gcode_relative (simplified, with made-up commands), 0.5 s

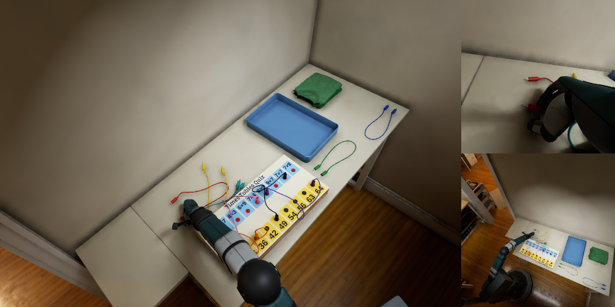R 179 -721 -2, 36 -14 -92, -34 -94 1, 4, tips 18 33 106, 18 62 108, 6 43 74. Base. Camera 185 -127 1098, -23 -57 -79, -88 46 -8

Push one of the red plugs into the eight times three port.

G91 G1 X1.1 Y-0.1 Z-0.2 A-1.0 B-3.6 C-3.7 S5.9
M100 (thumb) 0.4 -1.1 0.9
